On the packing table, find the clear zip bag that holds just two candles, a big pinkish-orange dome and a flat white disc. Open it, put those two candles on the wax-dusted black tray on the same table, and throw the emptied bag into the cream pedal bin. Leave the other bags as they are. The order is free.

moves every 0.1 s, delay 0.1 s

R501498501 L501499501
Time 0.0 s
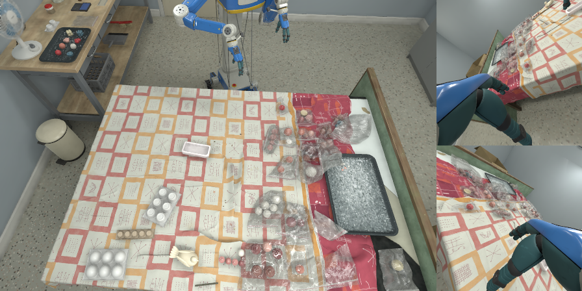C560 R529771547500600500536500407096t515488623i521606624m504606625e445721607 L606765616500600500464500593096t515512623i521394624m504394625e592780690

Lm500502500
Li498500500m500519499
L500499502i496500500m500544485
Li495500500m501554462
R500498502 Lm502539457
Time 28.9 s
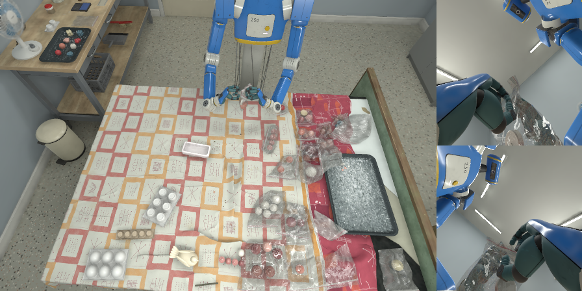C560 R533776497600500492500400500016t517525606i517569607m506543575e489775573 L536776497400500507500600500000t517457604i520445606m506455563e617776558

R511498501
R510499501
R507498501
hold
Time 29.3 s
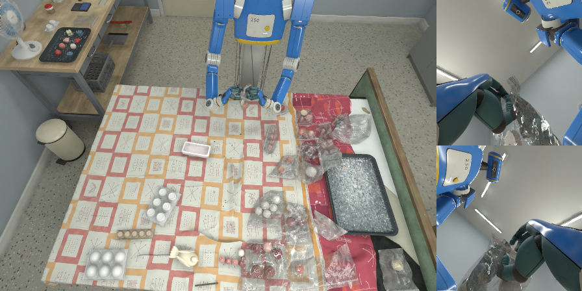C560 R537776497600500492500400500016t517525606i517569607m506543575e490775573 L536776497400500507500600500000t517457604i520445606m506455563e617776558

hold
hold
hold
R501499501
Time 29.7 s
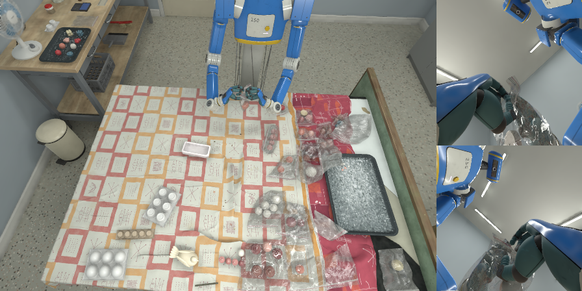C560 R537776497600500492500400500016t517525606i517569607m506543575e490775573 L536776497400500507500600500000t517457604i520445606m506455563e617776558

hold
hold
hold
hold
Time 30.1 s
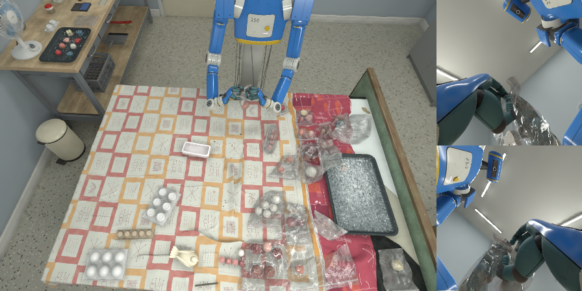C560 R537776497600500492500400500016t517525606i517569607m506543575e490775573 L536776497400500507500600500000t517457604i520445606m506455563e617776558

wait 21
R503500502500500499500
R505501501500500497500
R507502501500500497500
R507501500500500497500
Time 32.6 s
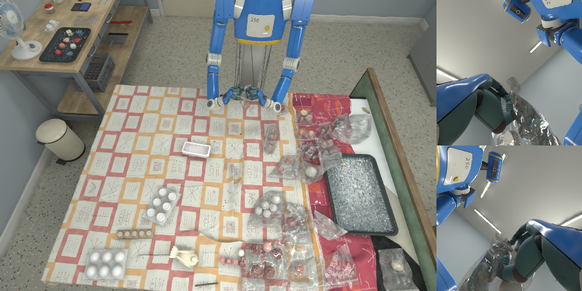C560 R538777497600497492497400501016t517525606i517569607m506543574e492775572 L536776497400500507500600500000t517457604i520445606m506455563e617776558

hold
hold
Rt501499500
hold
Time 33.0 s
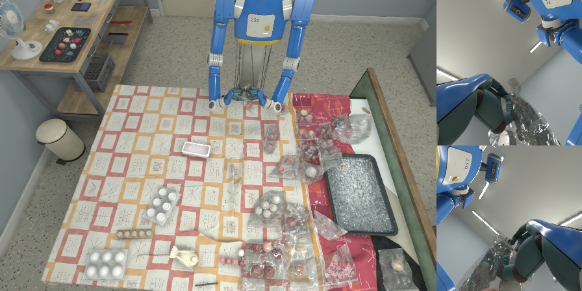C560 R539777497600495492495400500016t517525606i517569607m506543574e493775572 L537776497400499507499600500000t517457604i520445606m506455563e617776558

hold
hold
Ri500499501
hold
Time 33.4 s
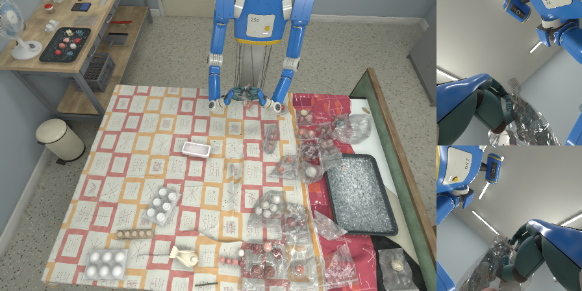C560 R539777497600495492495400501017t517524606i517569607m506543574e493775572 L536776497400499507499600500000t517457604i520445606m506455563e617776558

hold
Li503515491
hold
hold
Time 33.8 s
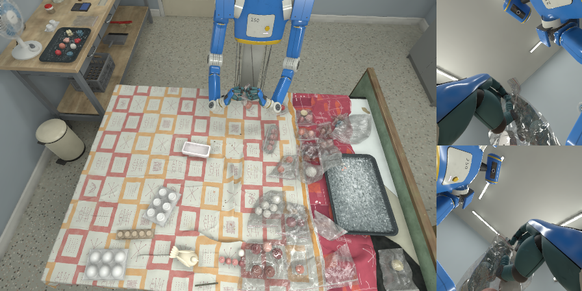C560 R539777497600495492495400501017t517524606i517569608m506543574e493775572 L537776497400499507499600500000t517458604i519445606m506455563e617776558

Rt500501500
hold
hold
hold
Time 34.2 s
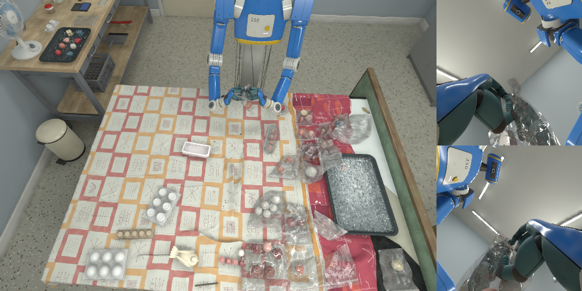C560 R539777497600495492495400500016t517525606i517569608m506543574e493775572 L537776497400499507499600500000t517458604i519445606m506455563e617776558

Rt499500501
Ri500501500
R497499502500500499500e496498497
R493499502500500498500e495498497
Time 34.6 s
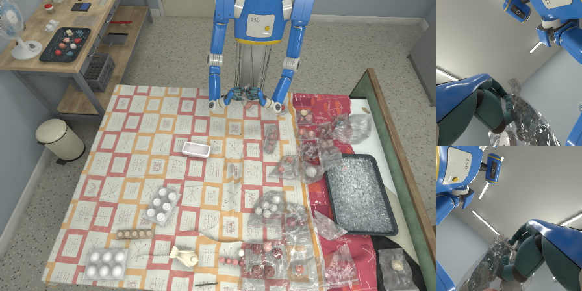C560 R539777497600495492495400500016t517525607i517569608m506543574e493775572 L536776497400499507499600500000t517457604i519445606m506455563e617775558

R491499501500500497500
R492499501500500496500t500500499i500499500
R493501501499500495500
R495503501499500494500
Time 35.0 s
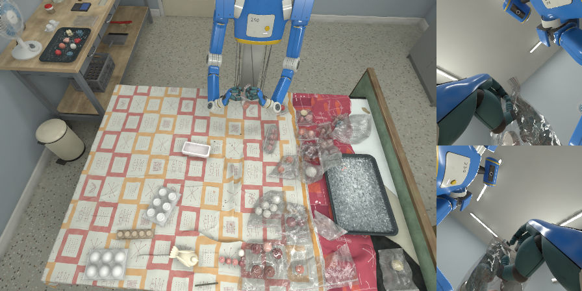C560 R536777497599490492490400501016t517525607i517569608m506543574e492775570 L536776497400500508499600500000t517457604i519445606m506455563e617775558

R497504501500499493500
R497506501500499493500
R497507501499500492500
R499506501499500492500
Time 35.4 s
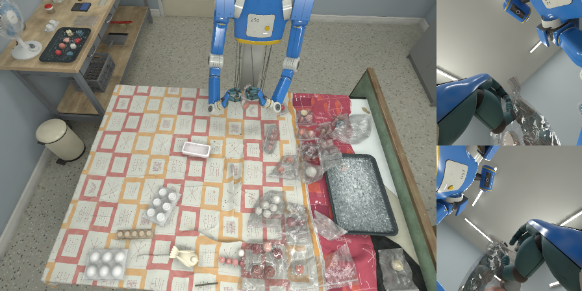C560 R534779497598481493481402501016t517525606i517569608m506543574e495773566 L536776497400500507499600500000t517457604i519445606m506455563e617775558

R500503501500500495500
hold
hold
R501498502
